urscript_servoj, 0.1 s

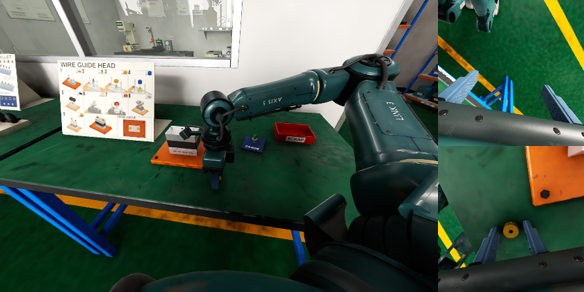R joints 116 48 -110 124 -75 80 19, 358 -168 16, -1 1 -100, 80 -59 -1, 42. L joints 25 133 1 111 138 -100 16, 264 387 240, 0 0 -100, 0 100 0, 110. Torso joints 243. Base. Head -28 37. Camera 106 -41 345, 71 -37 -60, -47 -88 0
servoj([2.0220, 0.8361, -1.9137, 2.1717, -1.3073, 1.4049, 0.3273]) # right
rq_move(157) # right
servoj([0.4312, 2.3266, 0.0159, 1.9345, 2.4123, -1.7502, 0.2761]) # left
rq_move(0) # left
set_torso([0.243])
set_base([0.000, 0.000, 0.0000])
set_head([-0.4885, 0.6461])

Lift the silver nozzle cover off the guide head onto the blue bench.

servoj([2.0828, 0.8287, -1.8496, 2.1214, -1.2111, 1.4864, 0.2950]) # right
set_base([0.000, 0.000, -0.0002])
